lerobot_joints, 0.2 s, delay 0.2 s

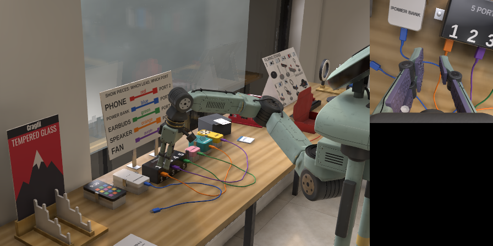R joints 36 110 -75 95 102 -93 50, 749 150 114, 21 6 -98, 24 -97 -1, 25. Torso joints 568. Base. Camera -202 1342 830, 55 -76 -35, -80 -59 1
{"j1.pos": 35.5, "j2.pos": 110.0, "j3.pos": -75.4, "j4.pos": 95.4, "j5.pos": 102.3, "j6.pos": -93.3, "j7.pos": 49.8, "grip.pos": 21, "t1.pos": 568.0, "forward.pos": 0.0, "left.pos": 0.0, "turn_left.pos": 0.0}

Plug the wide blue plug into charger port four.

{"j1.pos": 35.1, "j2.pos": 109.8, "j3.pos": -72.2, "j4.pos": 102.9, "j5.pos": 97.8, "j6.pos": -89.7, "j7.pos": 42.7, "grip.pos": 21, "t1.pos": 568.0, "forward.pos": 0.2, "left.pos": 0.0, "turn_left.pos": 0.0}
